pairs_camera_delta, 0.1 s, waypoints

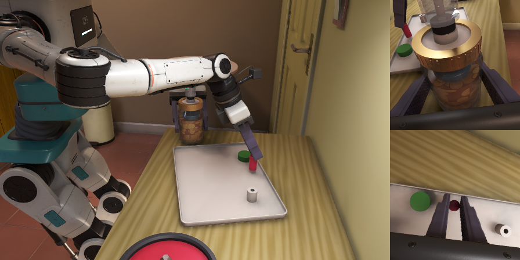R 160 58 823, 45 78 45, 14 43 -89, 19. L -11 -9 1009, 10 80 -59, -99 6 -10, 83. Camera 481, -1 -90 -44

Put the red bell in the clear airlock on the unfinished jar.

R: position x=-20 y=-51 z=+1 grip=-5 | L: position x=+0 y=+0 z=+0 rotation rx=+0.2 ry=+0.0 rz=+0.1 grip=-2
